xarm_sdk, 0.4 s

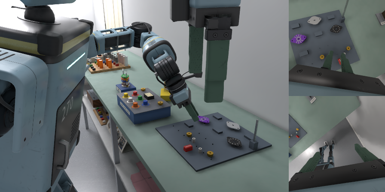R 397 -312 441, 0 0 -100, 0 -100 0, 110. L 482 170 135, 49 -7 -87, -14 -99 0, 25. Base. Camera 325 -639 547, -3 93 -37, 100 2 -4
right.set_servo_cartesian([397.4, -312.3, 441.4, 179.9, 0.0, 0.0])
right.set_gripper_position(850)
left.set_servo_cartesian([481.8, 169.8, 134.7, -179.9, -29.8, -8.3])
left.set_gripper_position(193)
base.move(0.0, 0.0, 0.0)

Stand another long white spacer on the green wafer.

right.set_servo_cartesian([397.5, -312.4, 441.3, 180.0, 0.0, 0.0])
left.set_servo_cartesian([492.5, 118.8, 78.1, -179.9, -29.8, -6.3])
